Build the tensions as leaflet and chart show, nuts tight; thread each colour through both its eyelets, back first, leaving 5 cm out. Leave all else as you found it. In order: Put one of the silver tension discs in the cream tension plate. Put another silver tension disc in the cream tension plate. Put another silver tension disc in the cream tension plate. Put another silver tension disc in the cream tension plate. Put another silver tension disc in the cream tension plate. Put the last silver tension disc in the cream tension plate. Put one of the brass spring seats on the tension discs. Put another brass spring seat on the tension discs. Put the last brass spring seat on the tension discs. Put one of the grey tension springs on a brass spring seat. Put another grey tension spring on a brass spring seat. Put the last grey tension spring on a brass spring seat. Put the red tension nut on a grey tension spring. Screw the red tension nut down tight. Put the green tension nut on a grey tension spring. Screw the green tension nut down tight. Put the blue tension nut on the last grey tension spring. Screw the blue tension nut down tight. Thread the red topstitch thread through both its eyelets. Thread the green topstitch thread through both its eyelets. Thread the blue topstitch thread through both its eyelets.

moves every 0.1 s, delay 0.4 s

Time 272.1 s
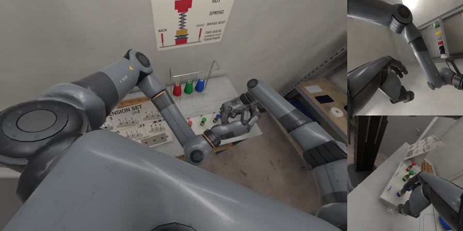C562 R580660332500600499401500486020t517521623i526570625m506544575r487541566e608584256 L561592303540501592425557533050t517487623i527420624m506420625r487460566e469569330 E522562

R506499520
R515499514
R521500506i500495499
R521500494i500493499
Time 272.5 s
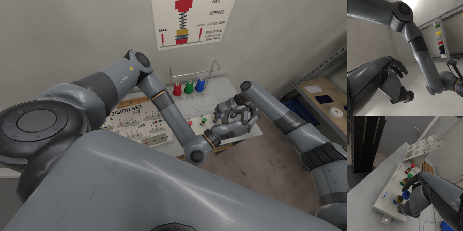C562 R573660335500600499401500486022t517521623i526574625m506544575r487541566e605585261 L561592303540501592425557532050t517487623i527420624m506420625r487460566e470569329 E522562

R519500482i499491499 L502500498
R511501473i500493499
R498503471i500499500 L502499495
R485502482i500502501
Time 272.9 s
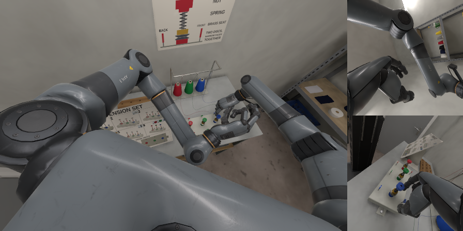C562 R579660340500600500401500486023t517521623i526577625m506544575r487541566e604584263 L561592303540501592425557532050t517487623i527420624m506420625r487460566e470569329 E522562

R479500495i501503501e503500495
R479501508i501504501 L497500504
R485501516
R495500519
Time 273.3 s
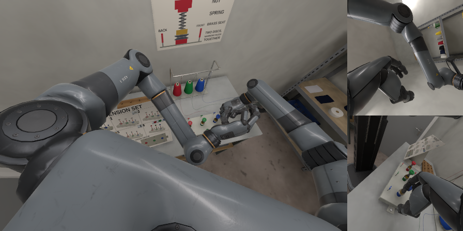C562 R580660332500600500401500486019t517521623i525568624m506544575r487541566e608585256 L561592303540501591425557533050t517487623i527420624m506420625r487460566e469569330 E522562

R506499520 L501500499
R515499514i500497499
R521499506i500495499
R521500494i500493499
